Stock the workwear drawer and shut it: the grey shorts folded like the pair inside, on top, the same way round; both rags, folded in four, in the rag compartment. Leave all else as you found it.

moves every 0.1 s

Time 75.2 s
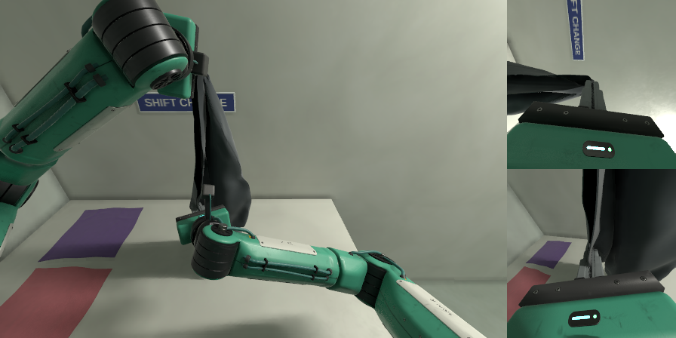C532 R461600355460531586591500542003e569617315 L469515368499520598517404520003e391552316 E500531

hold
hold
hold
hold
hold
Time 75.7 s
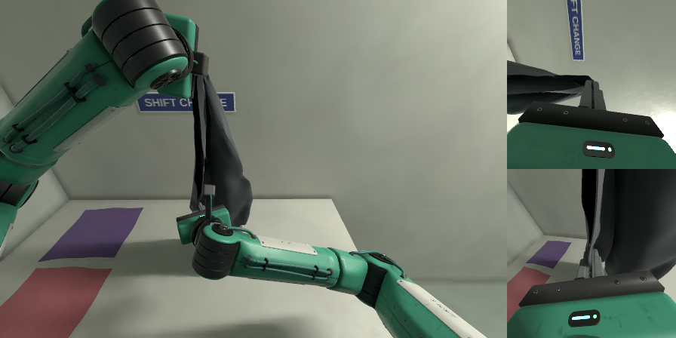C532 R461600355460531586591500542003e569617315 L469515368499520598517404520003e391552316 E500531

hold
hold
hold
hold
hold
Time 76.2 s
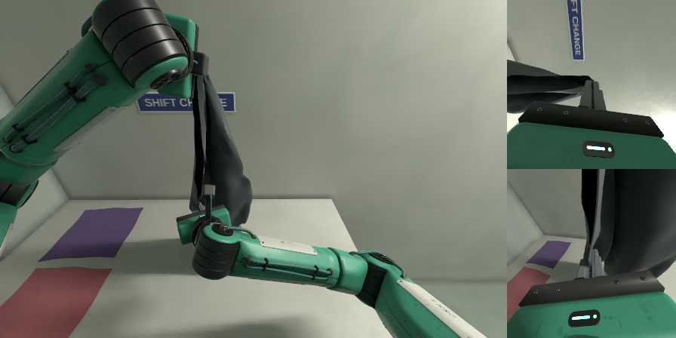C532 R461600355460531586591500542003e569617315 L469515368499520598517404520003e391552316 E500531

hold
hold
hold
hold
hold
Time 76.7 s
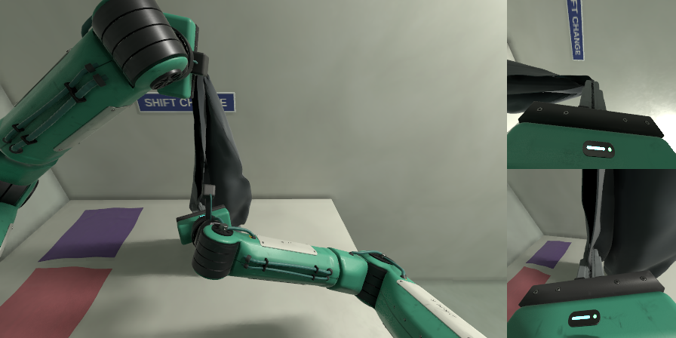C532 R461600355460531586591500542003e569617315 L469515368499520598517404520003e391552316 E500531

hold
hold
hold
hold
hold
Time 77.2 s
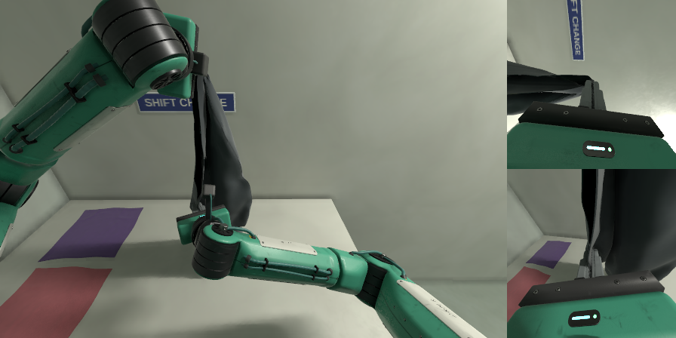C532 R461600355460531586591500542003e569617315 L469515368499520598517404520003e391552316 E500531

hold
hold
R518494500501499496500 L500496498
R535490502501498492500e533485505 L498493498500500499500
R542487503501498490500e538480505 L499492498
R541487503502499489500e535480503 L499493499
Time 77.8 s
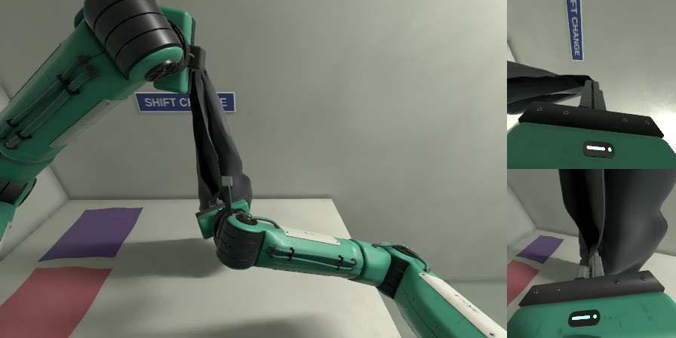C532 R475596356462534586589488544003e580612316 L468512368500521598517404521003e391551316 E500531

R538486503502499489500e534480502 L497494499
R536485503502499490500e533480500 L495495498
R534485503502499490500e531479499 L495496498499500499500
R533484504502499489500 L496497498
R533484504501498489500 L496497498
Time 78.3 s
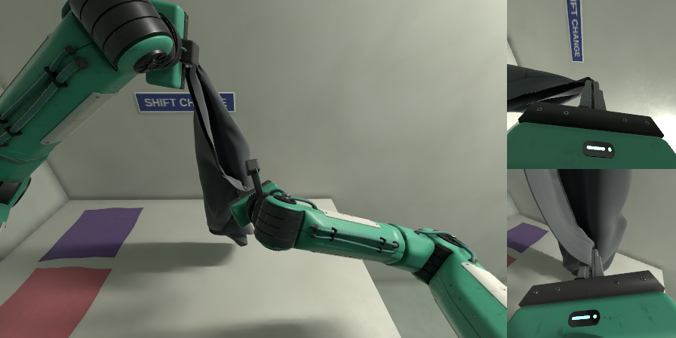C532 R493589359467538586584470546003e597601316 L466511369500522598516404522003e389550315 E500531

R531483503501498490500 L495497499
R529483503502499490500 L495498499500499500500
R527482503502499489500 L494498498500499499500
R526482503502499488500e522475496 L493499498499500499500
R525480503502498488500 L493500499499500499500
